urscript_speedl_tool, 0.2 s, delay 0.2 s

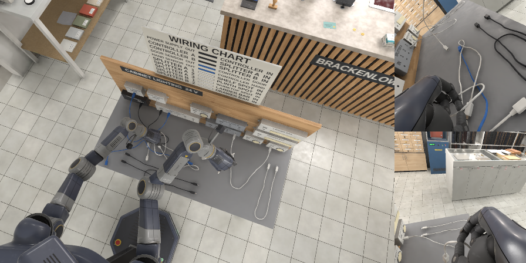R 147 1019 223, 40 86 31, 60 1 -80, 0, tips 18 38 106, 19 50 108, 7 45 63, -10 43 56, -22 42 51. L -238 1362 375, 0 100 0, -97 0 25, 0, tips 18 -37 107, 20 -51 108, 6 -45 63, -10 -43 56, -22 -42 51. Base. Camera 1402, 0 95 31, 100 0 0

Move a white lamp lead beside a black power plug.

speedl(in_tool([-0.148, 0.094, 0.120, 0.03, 0.01, -0.04]), a=5) # right
rq_move(255) # right
set_thumb([0.000, 0.000, 0.000]) # right
set_index([0.000, 0.000, 0.000]) # right
set_middle([0.000, 0.000, 0.000]) # right
set_ring([0.000, 0.000, 0.000]) # right
set_little([0.000, 0.000, 0.000]) # right
speedl(in_tool([-0.001, -0.001, 0.002, 0.00, 0.00, 0.00]), a=5) # left
rq_move(254) # left
set_thumb([0.000, 0.000, 0.000]) # left
set_index([0.000, 0.000, 0.000]) # left
set_middle([0.000, 0.000, 0.000]) # left
set_ring([0.000, 0.000, 0.000]) # left
set_little([0.000, 0.000, 0.000]) # left
set_base([0.000, 0.000, 0.00])
